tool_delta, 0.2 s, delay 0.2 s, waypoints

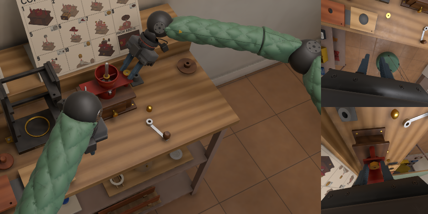R 23 1128 927, -45 82 -36, 63 0 -78, 34. L -81 1003 532, -1 100 0, 88 1 47, 30. Camera 2065, 10 82 57, 99 -12 0

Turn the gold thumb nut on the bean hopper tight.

R498500502500551500500 L500500500499500499500
